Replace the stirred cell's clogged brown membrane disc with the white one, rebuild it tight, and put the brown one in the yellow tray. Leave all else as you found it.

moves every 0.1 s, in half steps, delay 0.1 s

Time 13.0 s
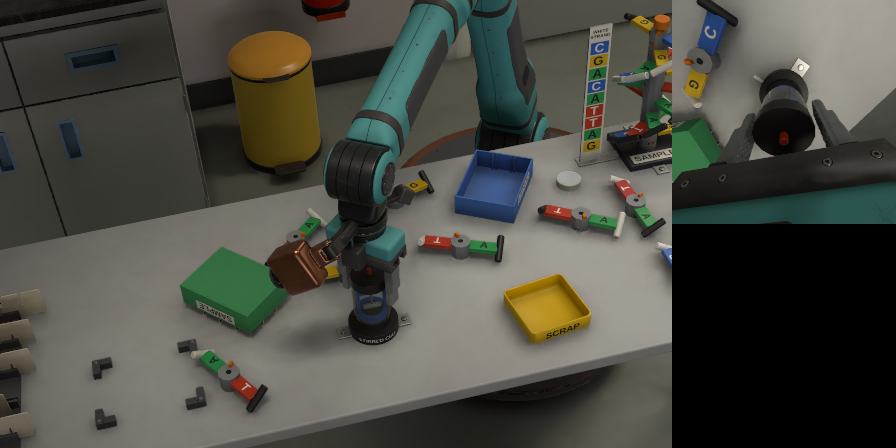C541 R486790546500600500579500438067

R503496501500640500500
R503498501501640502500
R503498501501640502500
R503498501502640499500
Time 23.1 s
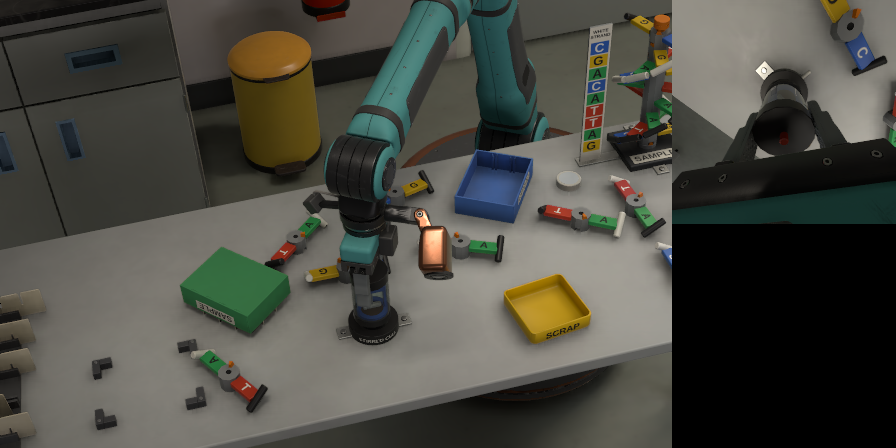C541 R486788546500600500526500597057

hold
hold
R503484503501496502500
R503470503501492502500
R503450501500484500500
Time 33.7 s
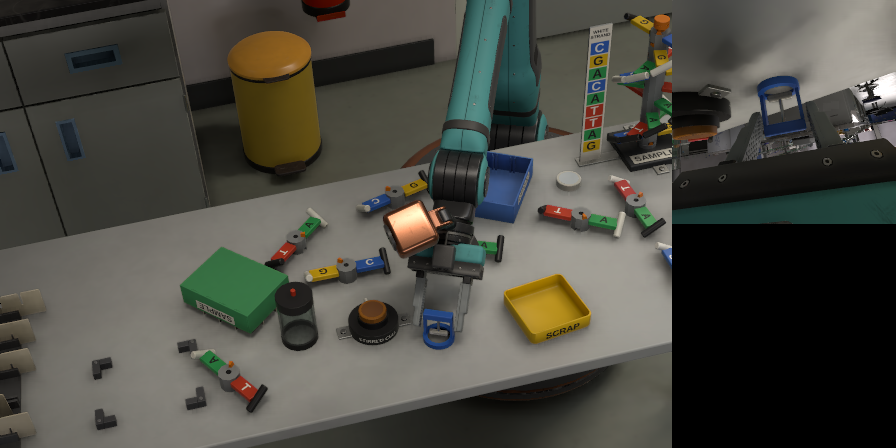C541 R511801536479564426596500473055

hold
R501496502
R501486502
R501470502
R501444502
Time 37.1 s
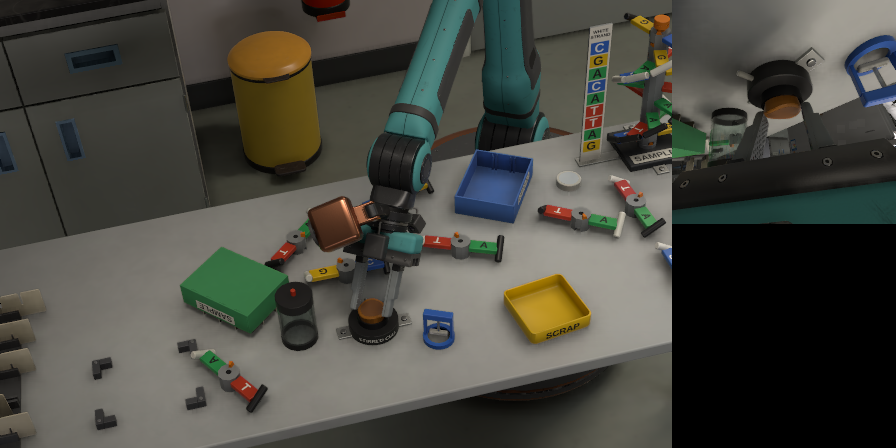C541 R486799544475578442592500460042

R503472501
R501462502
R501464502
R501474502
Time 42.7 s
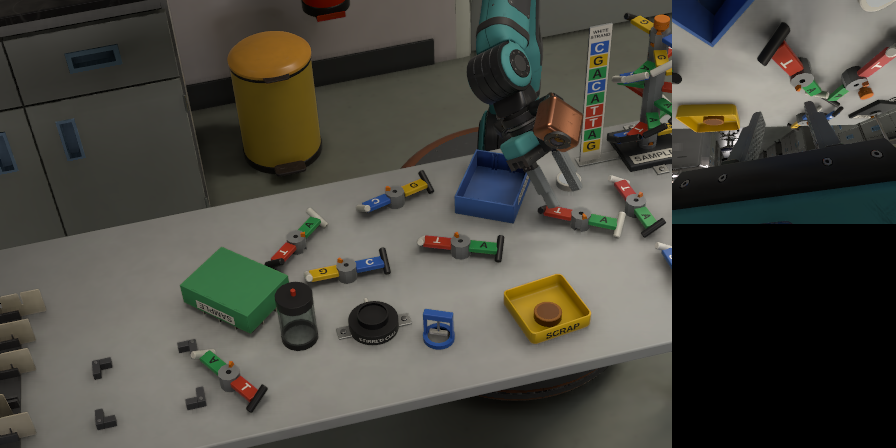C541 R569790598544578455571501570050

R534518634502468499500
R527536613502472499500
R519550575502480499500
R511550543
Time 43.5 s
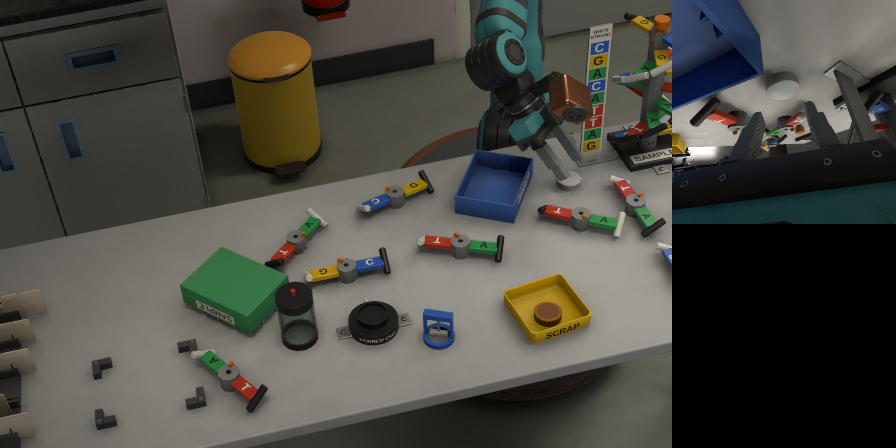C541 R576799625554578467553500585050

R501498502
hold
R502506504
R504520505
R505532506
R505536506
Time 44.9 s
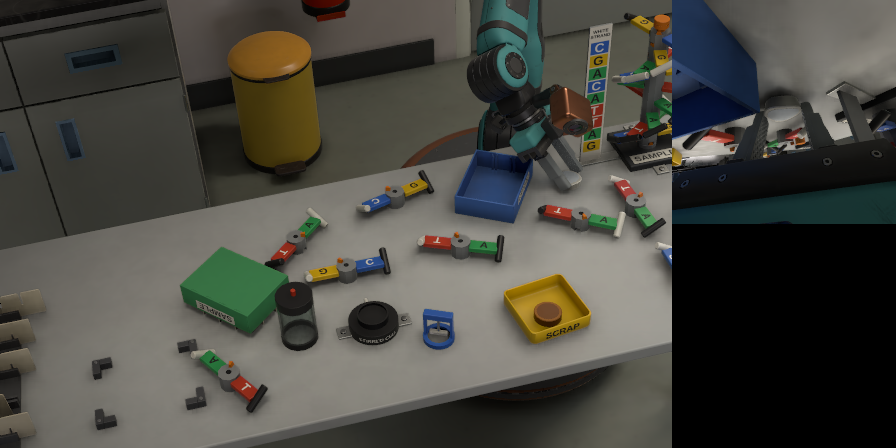C541 R577806626554578467553500585042

R498496501
R498488501
R500478500
R501468502
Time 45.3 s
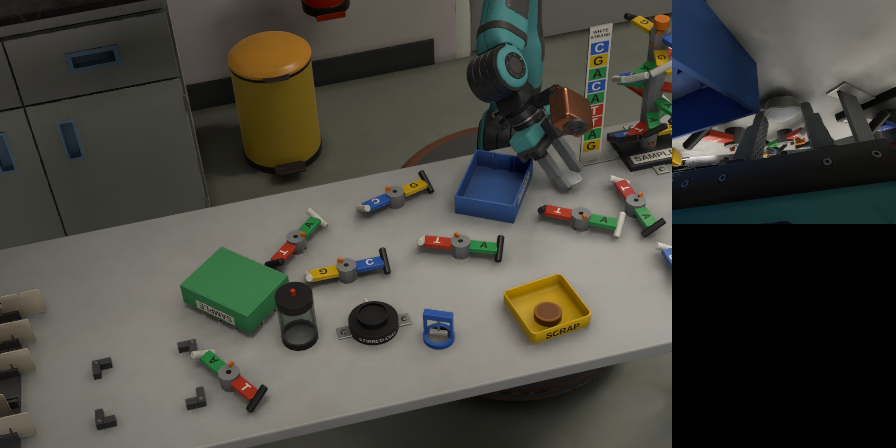C541 R577806626554578467553500585042

R501462502
R501470502
hold
hold
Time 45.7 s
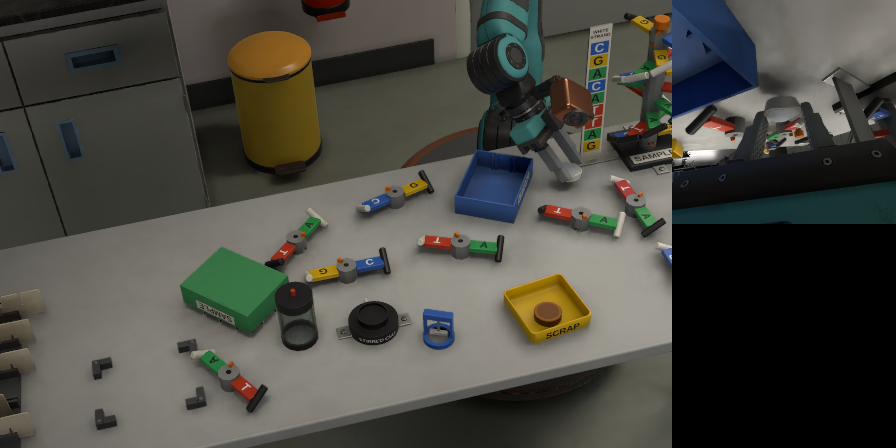C541 R577801626554578467553500585042

hold
hold
R498482501498504501500
R494464496498512501500
R482440484498524501500
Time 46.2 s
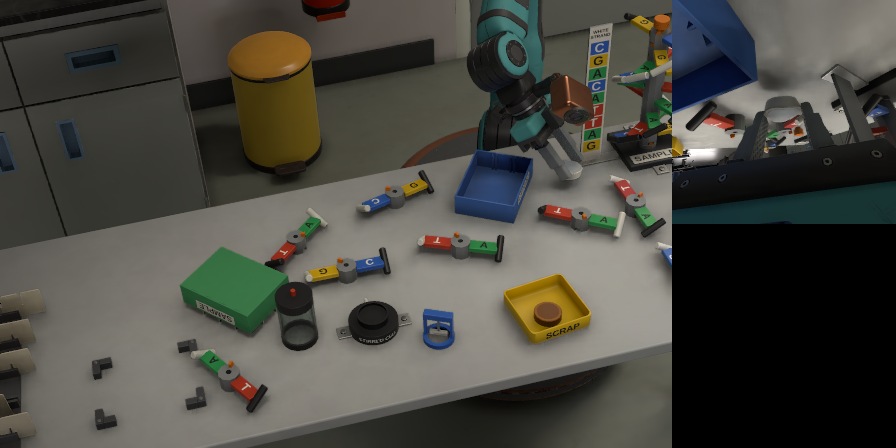C541 R577800626553578467553500585042

R463428466500534500500
R439438442500542500500
R416456421500544500500
R402480408500544500500
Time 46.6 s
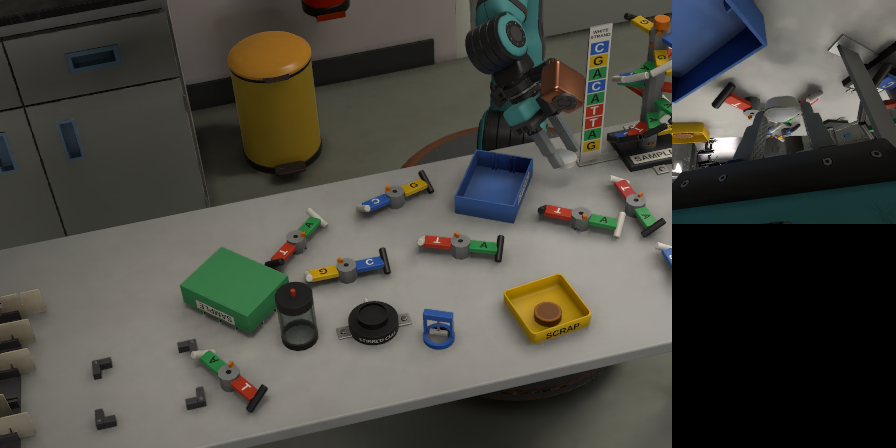C541 R572790621547578459566500575042

R395490403500544500500
R392498402500544500500
R389498401498544501500
R389500401499544503500
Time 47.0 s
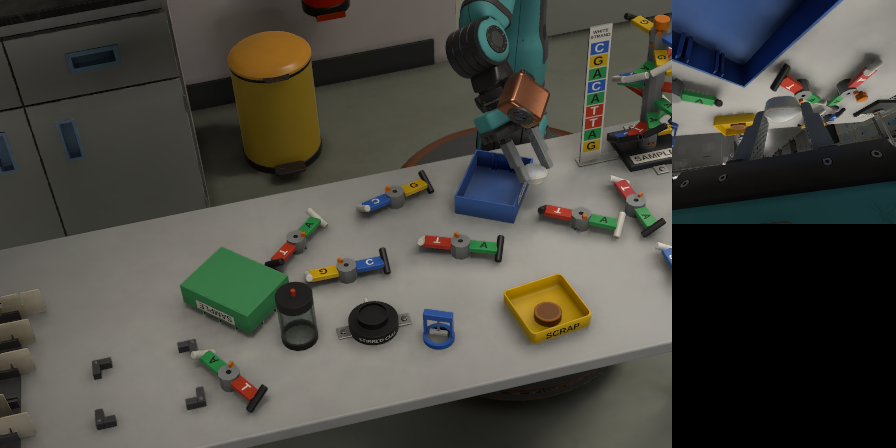C541 R556788606537578449582499557042

R389500401499542503500
R390498403499542503500
R390500403498542501500
R388498403498544501500
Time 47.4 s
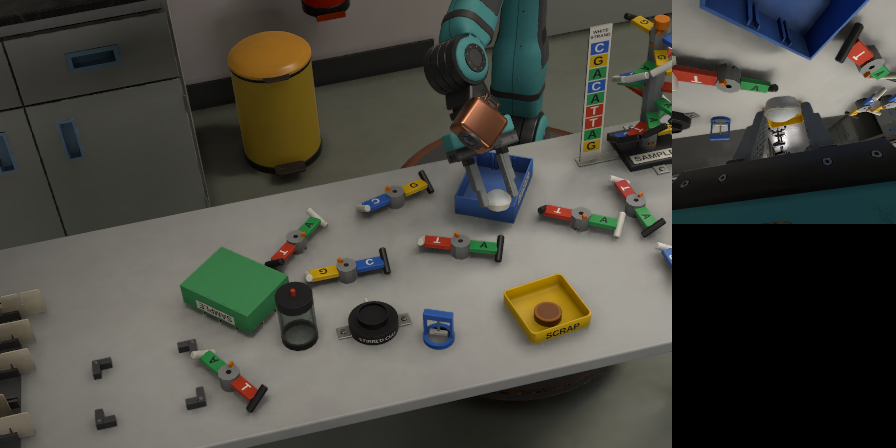C541 R539788590523578442593499537042

R388498403498544501500
R388498403499544503500
R388500403499544503500
R388500403499544503500
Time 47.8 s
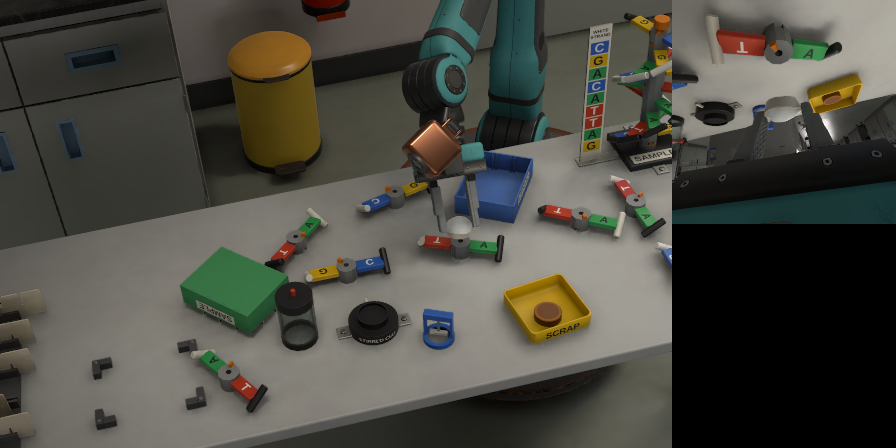C541 R521788575509578438599499514042

R389500405498542501500
R391498404498542501500
R392500406500542500500
R396510411501544502500
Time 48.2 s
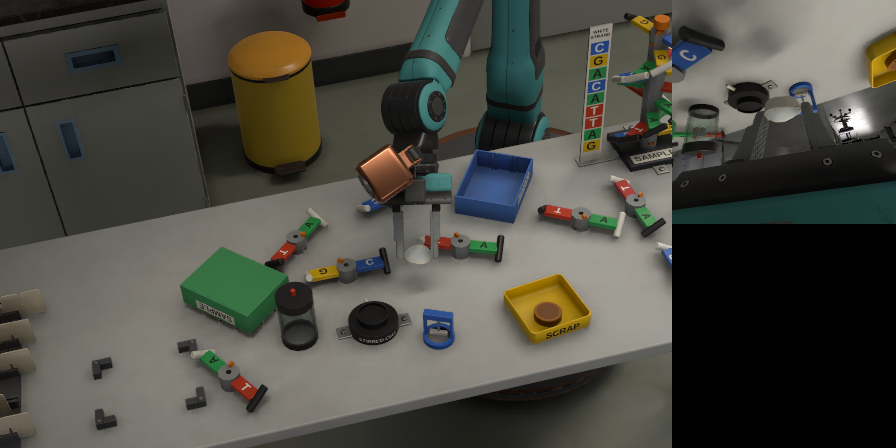C541 R503788559494578437600499490042

R406522422501544502500
R433534445499538503500
R462540469499528503500
R485530487
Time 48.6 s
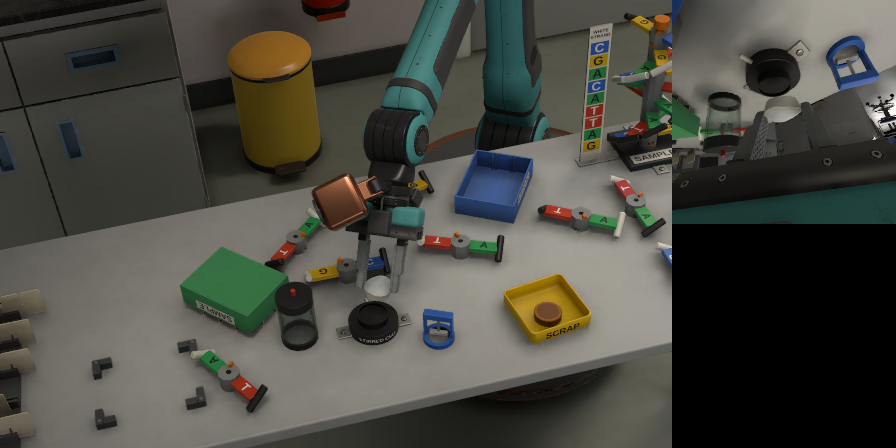C541 R488791546480578441594499467042

R497518497498508501500
R500504500
hold
hold
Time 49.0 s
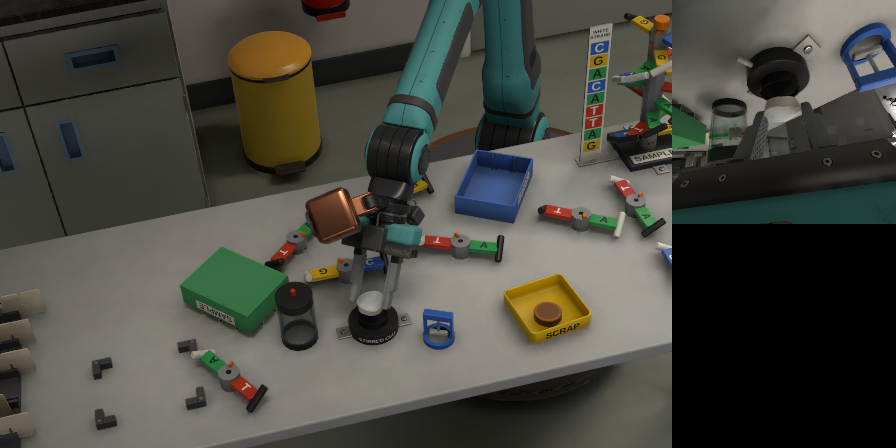C541 R486795544475578442592500460042

hold
R501508502
R501518502
R501524502
R503522501
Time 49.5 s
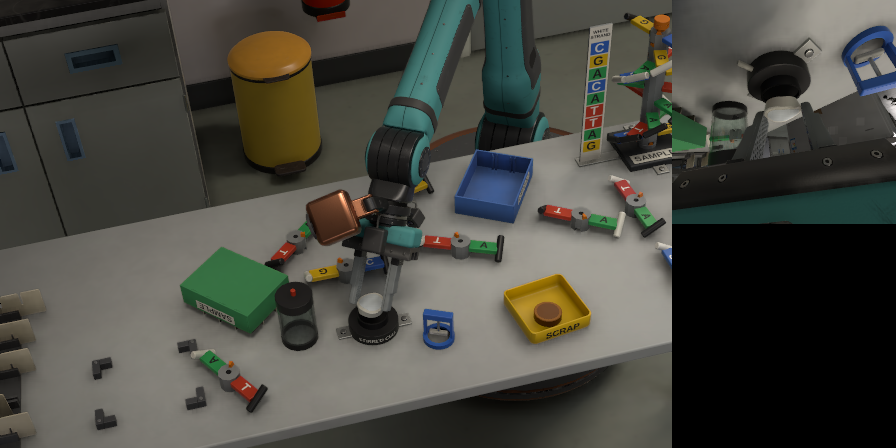C541 R486797544475578442592500460042

hold
R503506501500500500504
R501500502
hold
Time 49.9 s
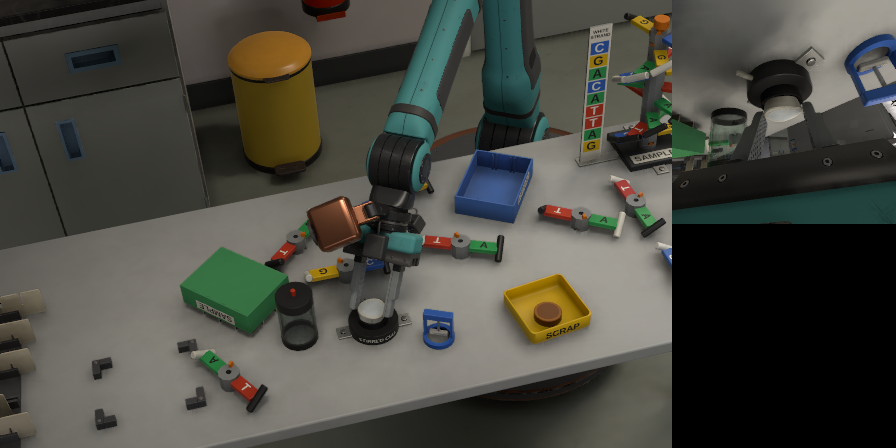C541 R486799544475578442592500460046

hold
hold
hold
R501486502501500502517
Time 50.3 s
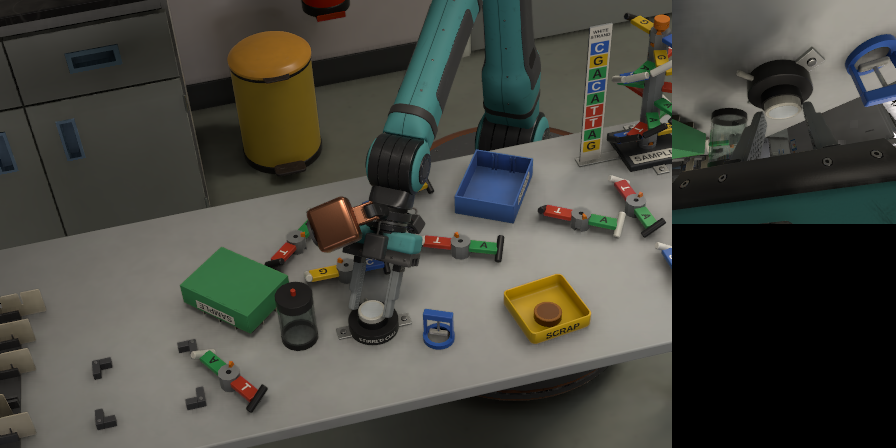C541 R486799544475578442592500460046

R505472502
R519454498495496502500
R540444491489490505500
R570452484483486506500
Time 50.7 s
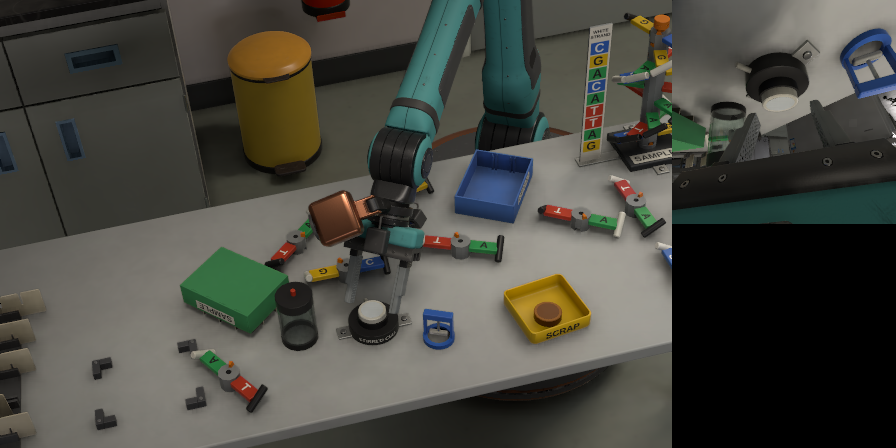C541 R487795544475577441592500461063

R596468479479486507500
R612486476479486507500
R613492478481486506500
R590500481485488505500
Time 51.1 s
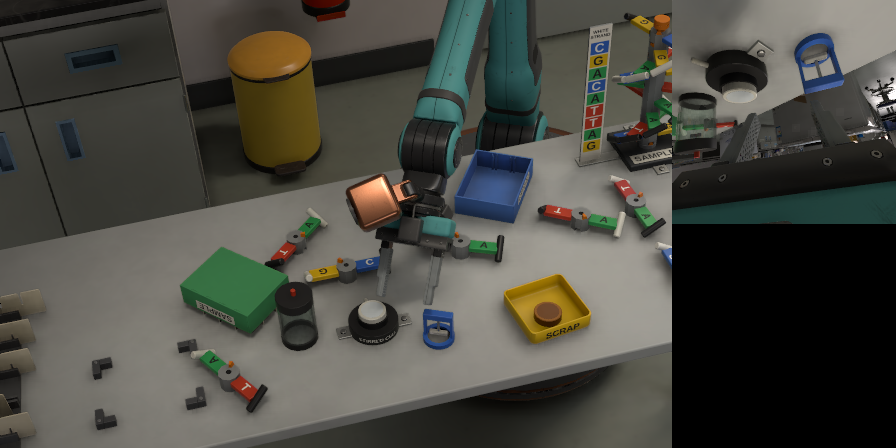C541 R501790541477569432595500468063

R562504487488490503500
R532506494
hold
hold
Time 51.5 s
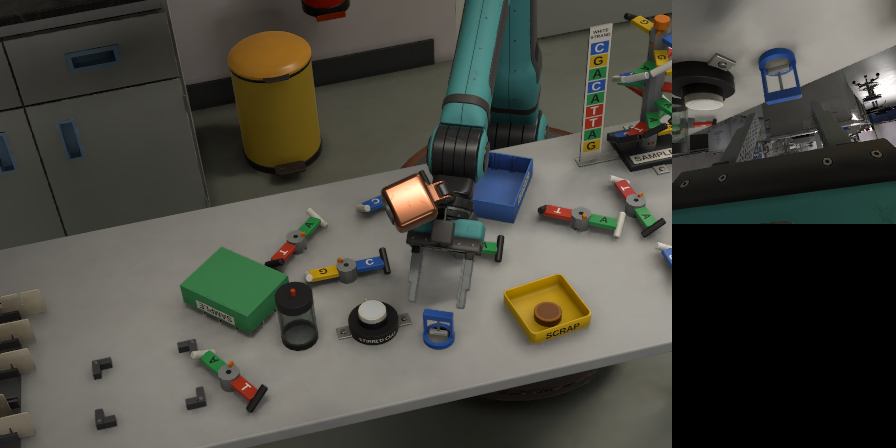C541 R511791538479565427596500473063

hold
R501496502
hold
R499502498
R499512492
R497528488
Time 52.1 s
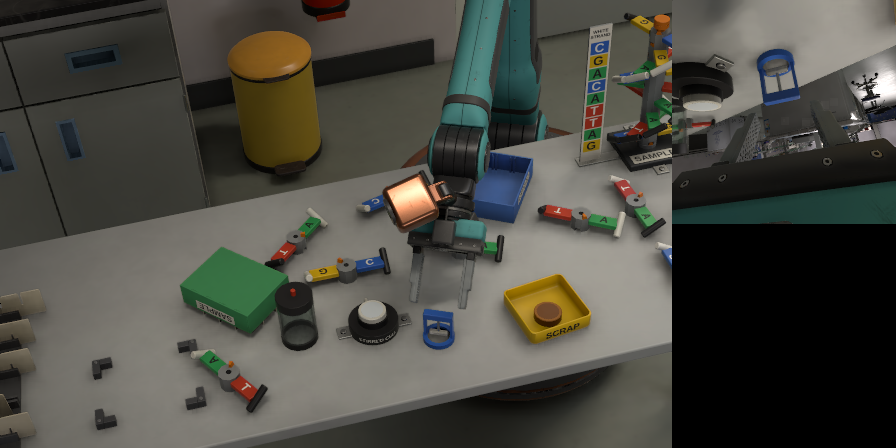C541 R512791538479564426596500473063

R498544486
R497548488
R499544494
R499528498
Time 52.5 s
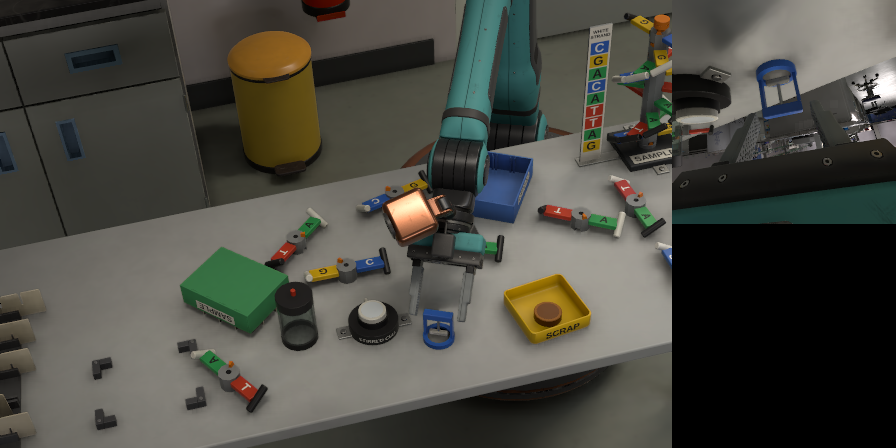C541 R511797536479564426596500473063

hold
hold
hold
R501498502500502500478
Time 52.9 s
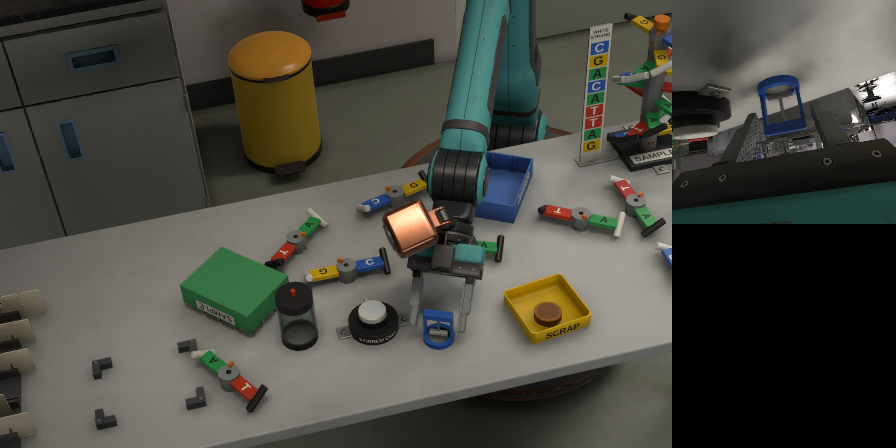C541 R511801536479564426596500473063

hold
hold
hold
hold
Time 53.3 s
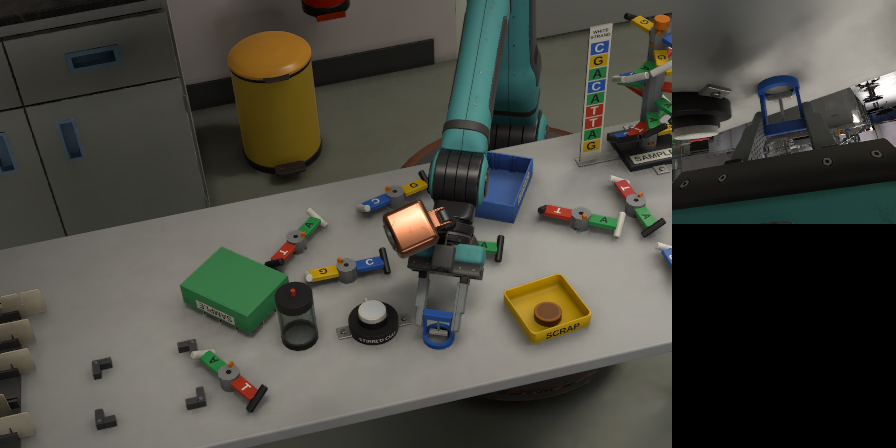C541 R511801536479564427596500472044

hold
R501484502500496500500
R501468502500494500500
R501438502500486500500
R501416502500478500500
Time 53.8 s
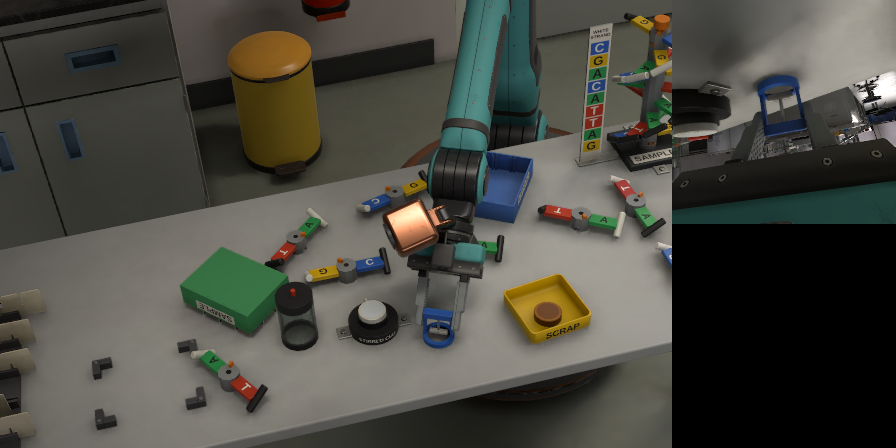C541 R511800536480565426596500474045

R484414507500470500500
R462424513499464498500
R435446521497462499500
R414466528497460499500
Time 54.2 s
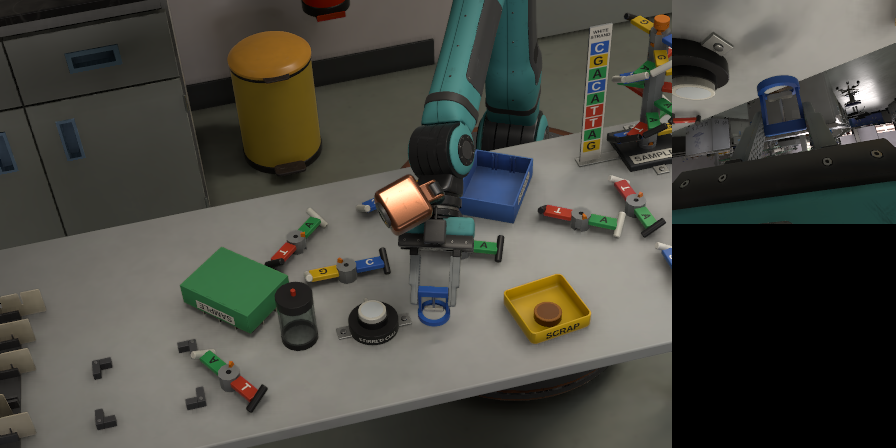C541 R509788536490565425599500487045

R400486532497462499500
R395502534498462501500
R415520530498466501500
R447536519498472501500
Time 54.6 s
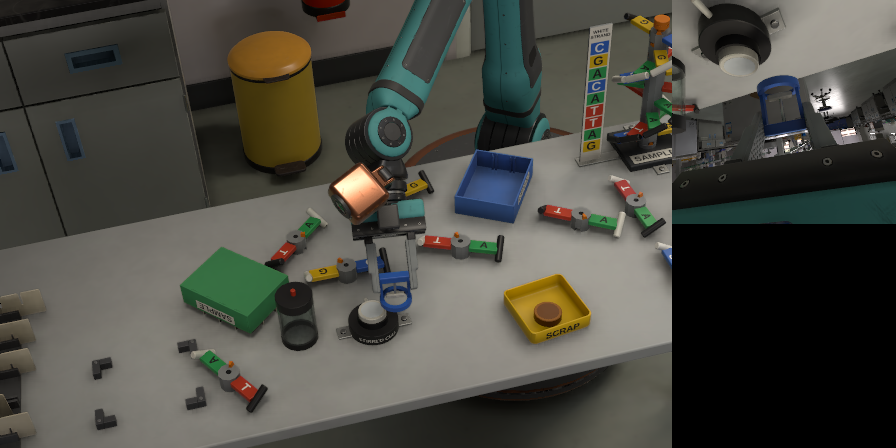C541 R494784541507565424600499508045

R478544510500482500500
R495538504
R502524504
hold
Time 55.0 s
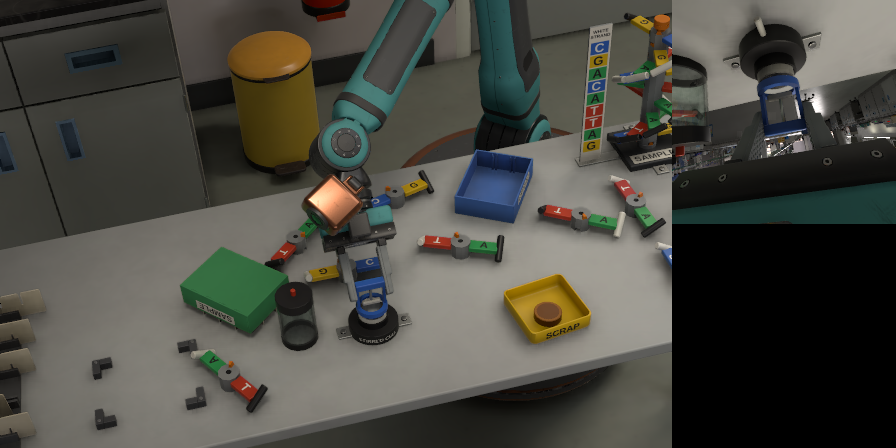C541 R487791543516564425598500521045

R503502501
hold
hold
R503498501500500500535
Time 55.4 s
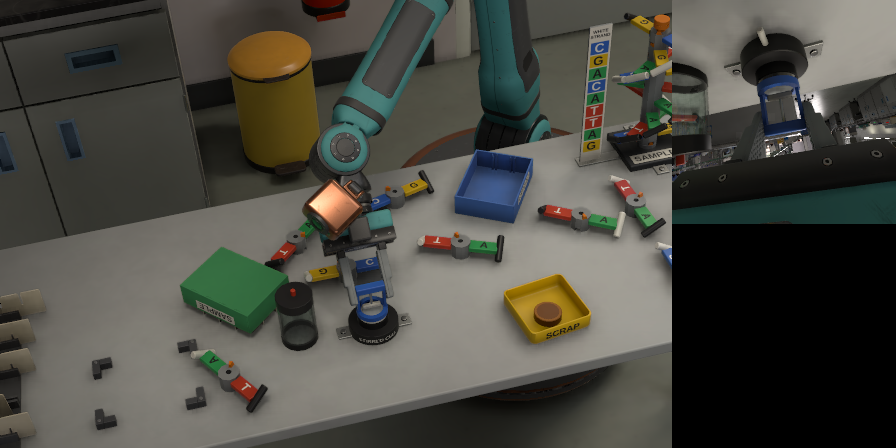C541 R487792543516564425598500521045

hold
hold
hold
hold
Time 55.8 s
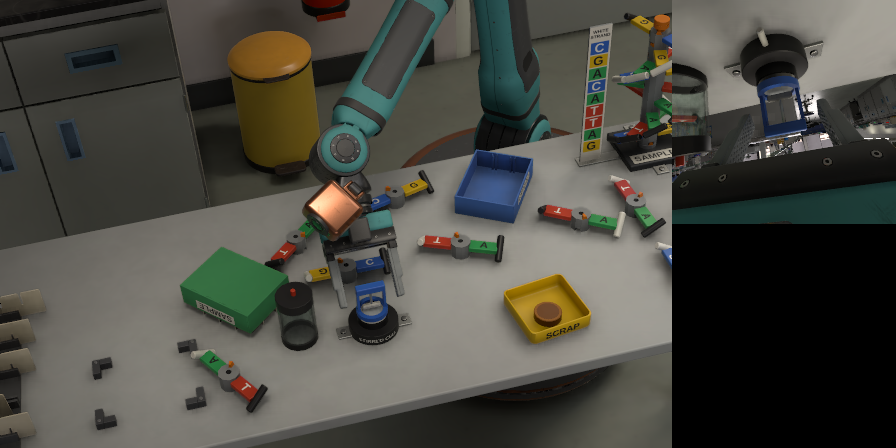C541 R487792543517564425598500521080

hold
R501490502
R501474502
R503456501505496502500
R503440503513490505500
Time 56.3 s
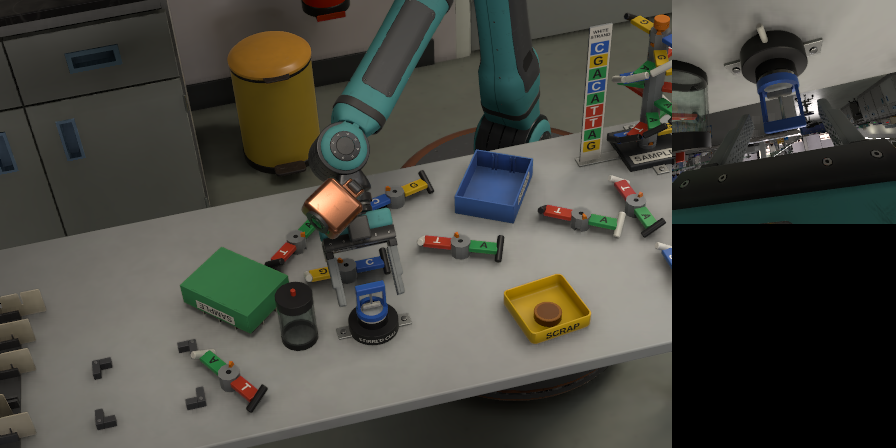C541 R487790543517564425598500521080

R502438505523484507500
R496442506533480509500
R485454507538478511500
R471468504539476513500
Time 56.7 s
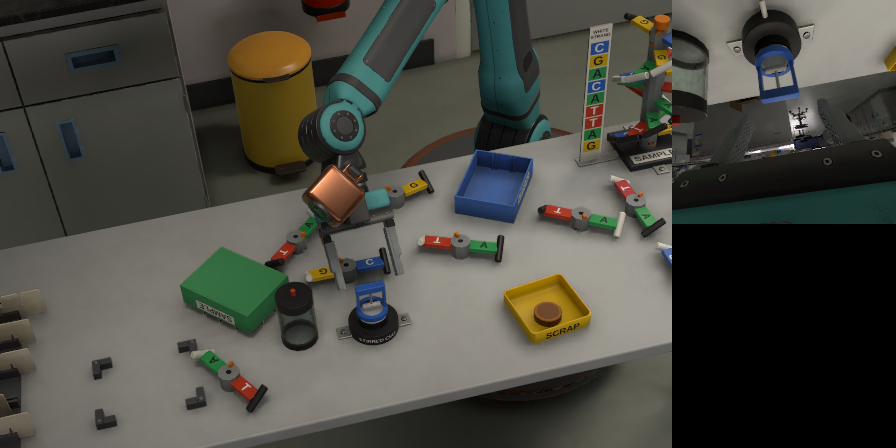C541 R487781544520574436595500530080

R455482503538476516500
R444494501538476516500
R436498500539476518500
R434500499538476520500
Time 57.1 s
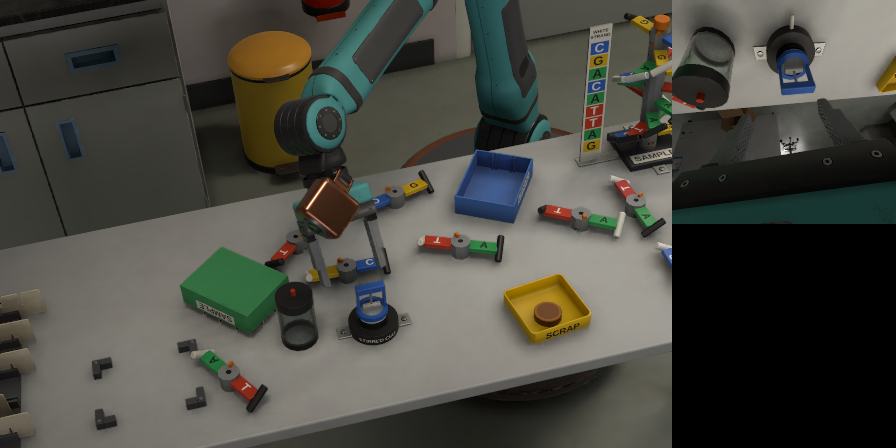C541 R480779544520587456591500542080

R433500497538476520500
R433500497536476521500
R431500498537476523500
R431500498535474524500
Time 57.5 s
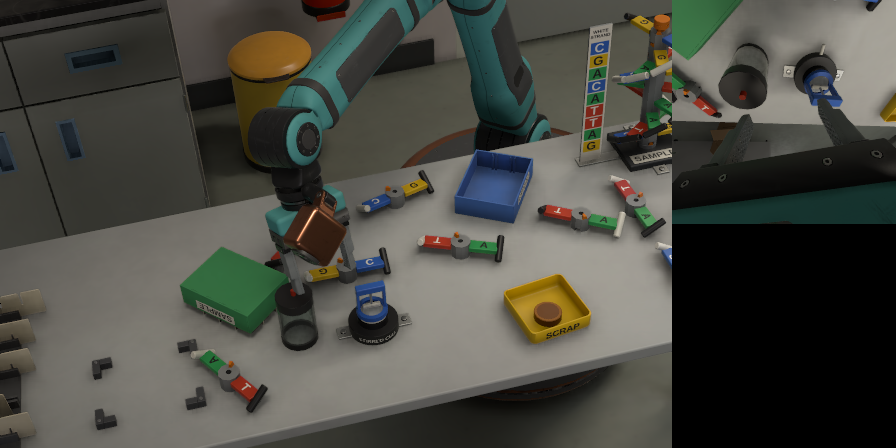C541 R469779543515596477584500554080

R438502499533476525500
R451508498528478523500
R468510501522484519500
hold
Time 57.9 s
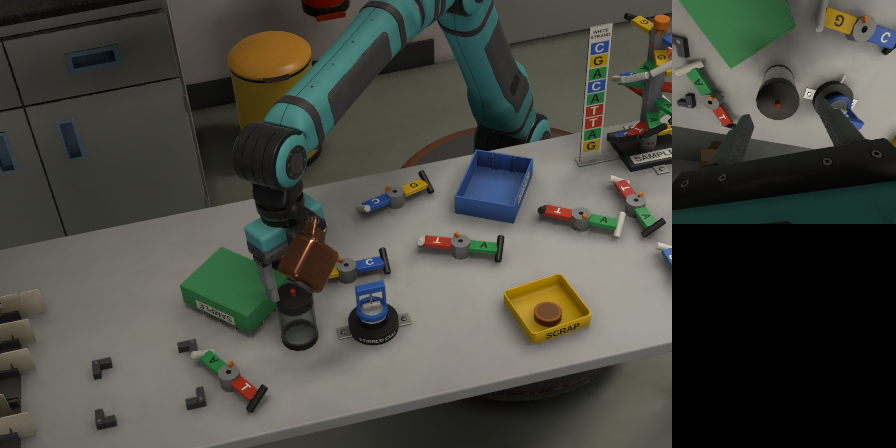C541 R459780543504600496576500565080

R495502502
hold
hold
hold
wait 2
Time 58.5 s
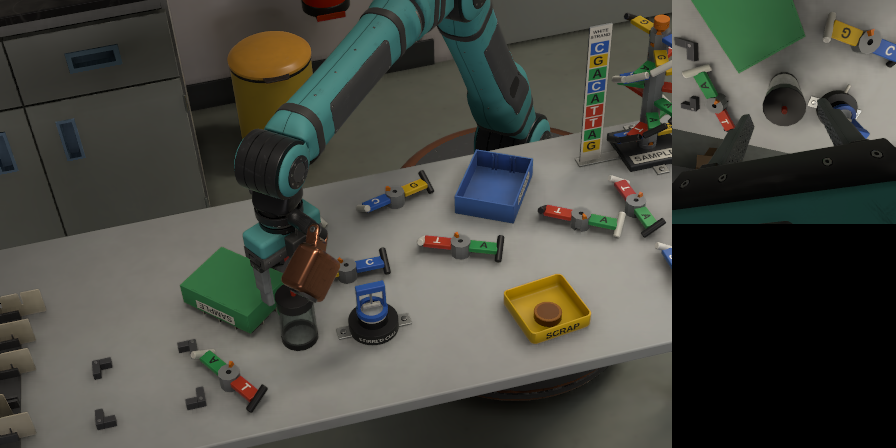C541 R457781543500600500574500567080

R504496500
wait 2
R503508503500492500500
R503520503500482500500
R503534501500472500500
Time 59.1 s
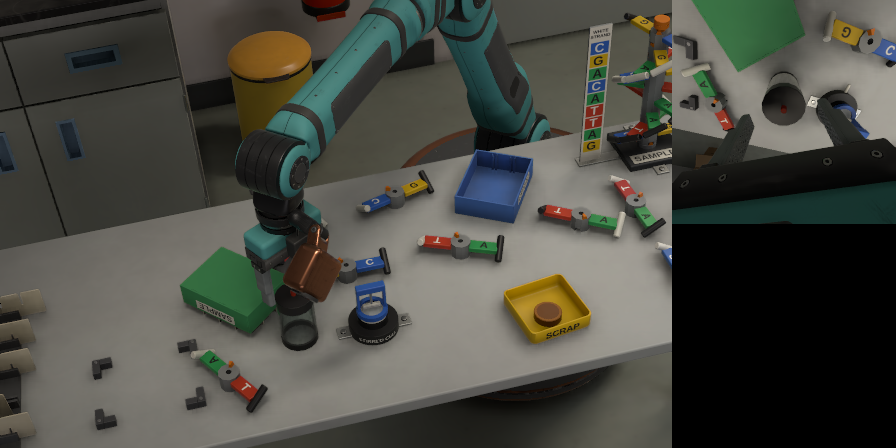C541 R457782543500600500573500568080

R503542501500464500500
R503548501500460500500
R503550501500458500500
R503544501498462501500
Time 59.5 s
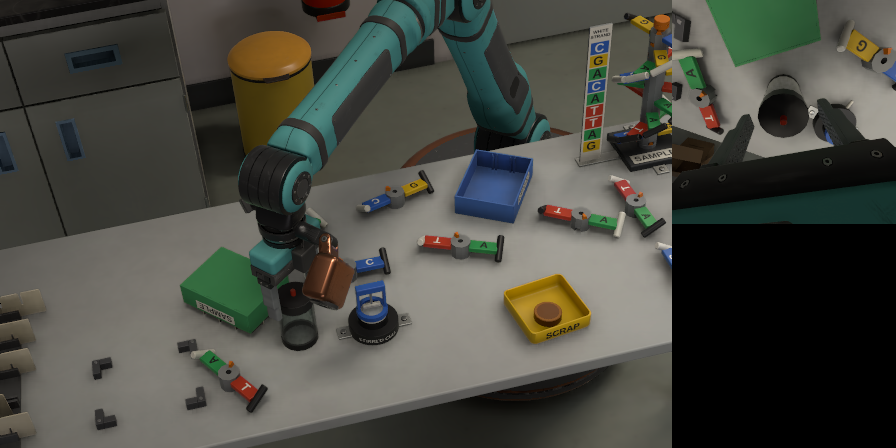C541 R458789543500600500558500581080

R503536501500470500500
R501522502500480500500
hold
hold
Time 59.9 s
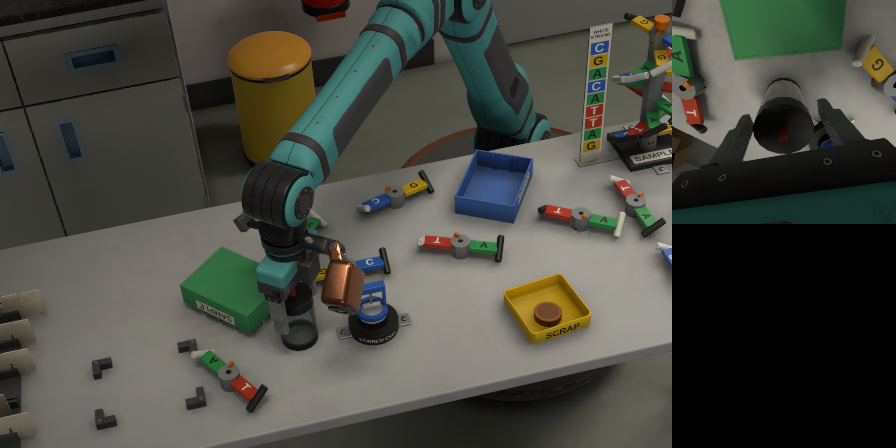C541 R458795543500600500544500590080

R503498501498500501460
R503496501498500501460
R503496501500500500460
R503496501500500500490
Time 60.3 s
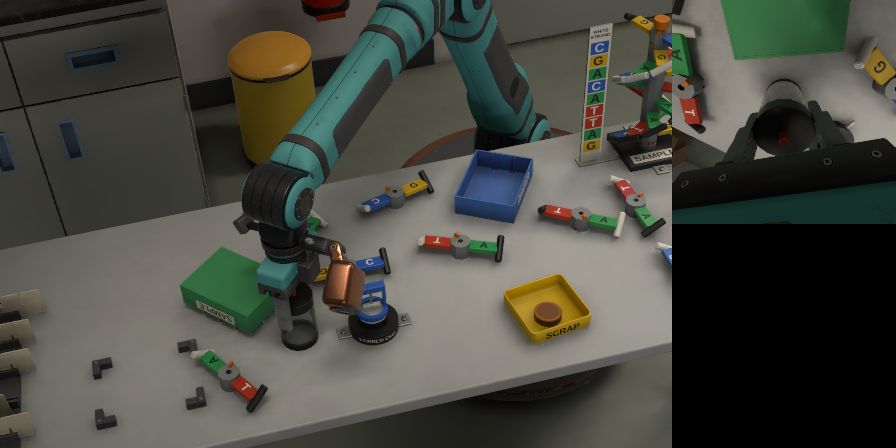C541 R458796543500600500544500590057

R503496501500500500490
R503498501500500500490
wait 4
R501486502500496500500
R501472502500490500500
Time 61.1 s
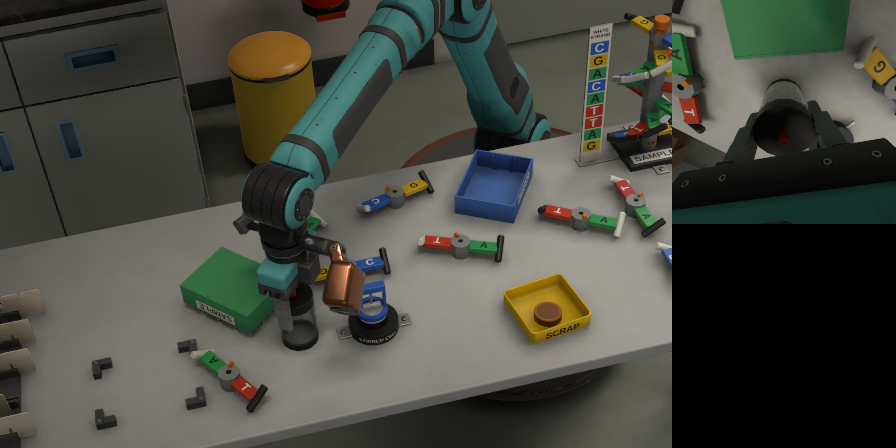C541 R458796543500600500543500590057

R502454504500478500500
R503444503500466500500
R503438503500458500500
R503436501498454501500
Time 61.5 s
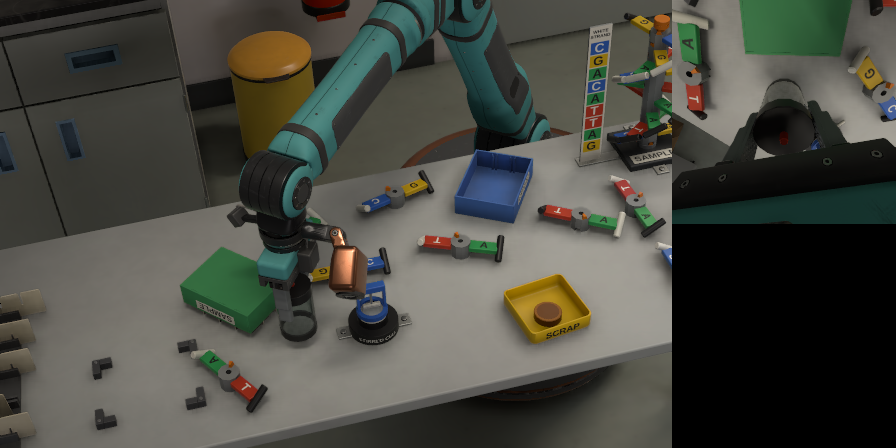C541 R458789543500600500532500595057

R503438503500454500500
R505438502500454500500
R510444502501454502500
R514450502501452502500
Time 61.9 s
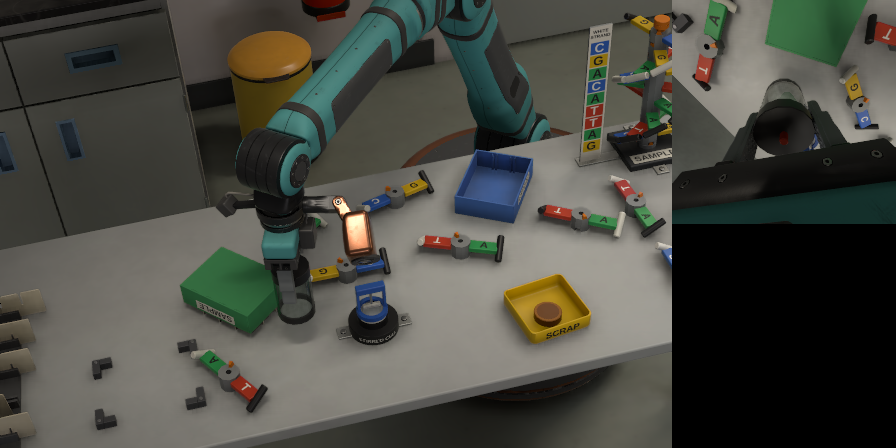C541 R458780543500600500506500600057

R521456504500452500500
R528462505500452500500
R533468505500454500500
R540474506500454500500
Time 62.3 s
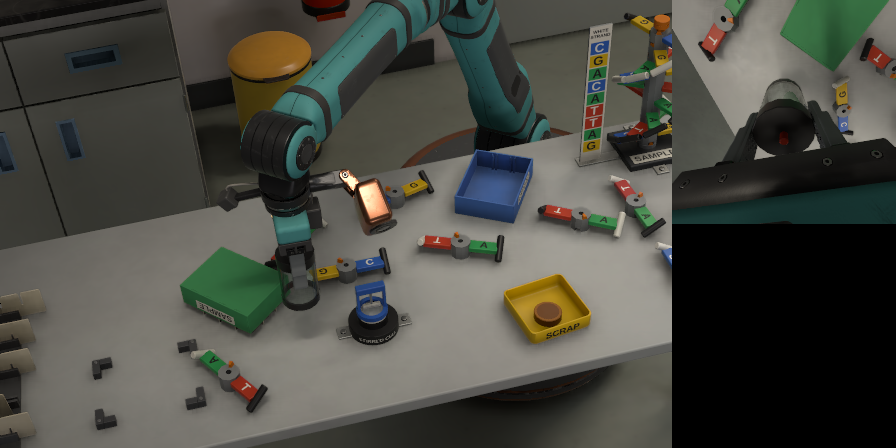C541 R461773543500600500479500598057

R546480505500454500500
R552486507500454500500
R556490508500454500500
R559494509500454500500
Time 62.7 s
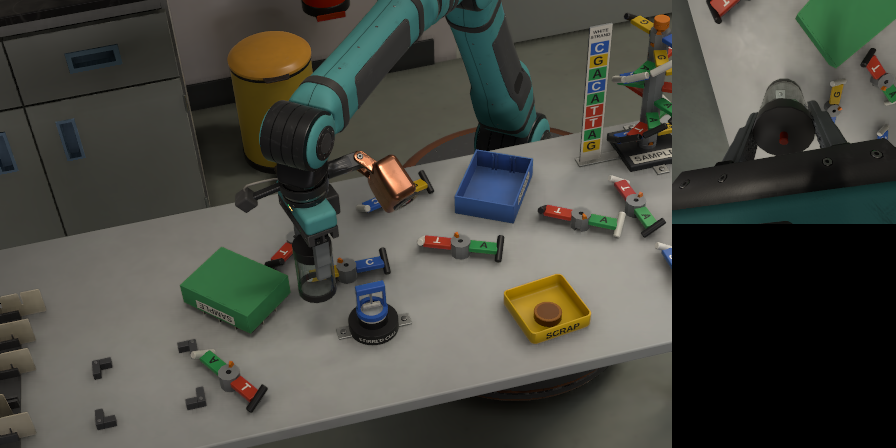C541 R468771544500600500455500589057

R561498508500452500500
R562496507500452500500
R563496509500452500500
R561496508500454500500
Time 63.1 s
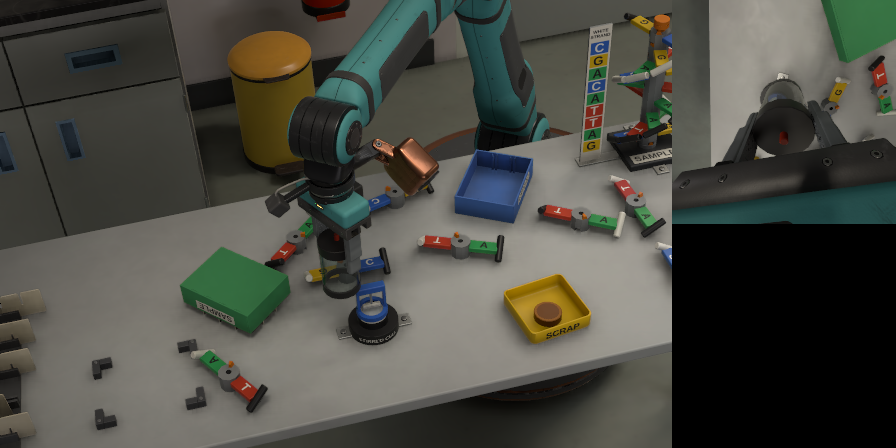C541 R477771545500600500433500574057

R556496508500458500500
R549496506500464500500
R533496505500476500500
hold
